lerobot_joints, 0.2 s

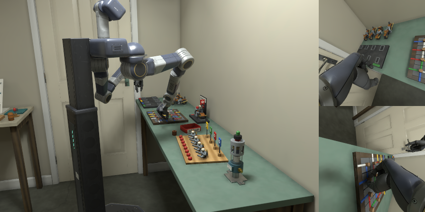R joints -2 92 -142 76 61 5 0, 490 106 34, 48 13 -87, -30 95 -3, 2, tips 16 33 124, 16 58 126, 7 44 68, -10 42 60, -21 40 54. L joints 61 41 -35 93 22 -88 7, 503 468 172, 0 0 -100, -91 -42 0, 20, tips 15 -22 125, 15 -72 126, 6 -44 74, -10 -40 66, -21 -40 59. Torso joints 610. Base. Camera -519 -1276 566, 55 79 -25, 82 -58 -2
{"right_j1.pos": -2.2, "right_j2.pos": 91.9, "right_j3.pos": -141.8, "right_j4.pos": 75.6, "right_j5.pos": 61.2, "right_j6.pos": 5.4, "right_j7.pos": 0.2, "right_grip.pos": 3, "right_thumb_x.pos": 15.7, "right_thumb_y.pos": 33.2, "right_thumb_z.pos": 123.9, "right_index_x.pos": 16.0, "right_index_y.pos": 57.9, "right_index_z.pos": 125.8, "right_middle_x.pos": 6.8, "right_middle_y.pos": 43.6, "right_middle_z.pos": 67.7, "right_ring_x.pos": -9.9, "right_ring_y.pos": 41.8, "right_ring_z.pos": 60.0, "right_little_x.pos": -21.2, "right_little_y.pos": 40.0, "right_little_z.pos": 54.4, "left_j1.pos": 60.8, "left_j2.pos": 41.0, "left_j3.pos": -35.3, "left_j4.pos": 92.9, "left_j5.pos": 22.5, "left_j6.pos": -87.9, "left_j7.pos": 7.3, "left_grip.pos": 21, "left_thumb_x.pos": 14.9, "left_thumb_y.pos": -22.5, "left_thumb_z.pos": 124.5, "left_index_x.pos": 14.8, "left_index_y.pos": -71.8, "left_index_z.pos": 125.9, "left_middle_x.pos": 6.4, "left_middle_y.pos": -43.7, "left_middle_z.pos": 74.0, "left_ring_x.pos": -9.6, "left_ring_y.pos": -40.4, "left_ring_z.pos": 65.8, "left_little_x.pos": -21.5, "left_little_y.pos": -39.6, "left_little_z.pos": 59.1, "t1.pos": 610.4, "forward.pos": 0.0, "left.pos": 0.0, "turn_left.pos": 0.0}

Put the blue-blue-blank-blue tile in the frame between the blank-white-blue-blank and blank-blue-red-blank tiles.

{"right_j1.pos": -3.3, "right_j2.pos": 92.3, "right_j3.pos": -142.0, "right_j4.pos": 75.7, "right_j5.pos": 61.3, "right_j6.pos": 3.8, "right_j7.pos": 0.6, "right_grip.pos": 0, "right_thumb_x.pos": 16.5, "right_thumb_y.pos": 38.0, "right_thumb_z.pos": 122.6, "right_index_x.pos": 16.8, "right_index_y.pos": 52.0, "right_index_z.pos": 124.0, "right_middle_x.pos": 6.8, "right_middle_y.pos": 43.5, "right_middle_z.pos": 67.8, "right_ring_x.pos": -10.0, "right_ring_y.pos": 41.9, "right_ring_z.pos": 60.0, "right_little_x.pos": -20.8, "right_little_y.pos": 39.9, "right_little_z.pos": 54.5, "left_j1.pos": 60.8, "left_j2.pos": 41.0, "left_j3.pos": -35.3, "left_j4.pos": 93.0, "left_j5.pos": 22.4, "left_j6.pos": -87.9, "left_j7.pos": 7.3, "left_grip.pos": 21, "left_thumb_x.pos": 15.0, "left_thumb_y.pos": -22.6, "left_thumb_z.pos": 124.5, "left_index_x.pos": 14.7, "left_index_y.pos": -71.4, "left_index_z.pos": 125.9, "left_middle_x.pos": 6.6, "left_middle_y.pos": -43.1, "left_middle_z.pos": 73.4, "left_ring_x.pos": -9.6, "left_ring_y.pos": -40.1, "left_ring_z.pos": 65.2, "left_little_x.pos": -21.8, "left_little_y.pos": -39.6, "left_little_z.pos": 59.2, "t1.pos": 610.3, "forward.pos": 0.0, "left.pos": 0.2, "turn_left.pos": 0.0}
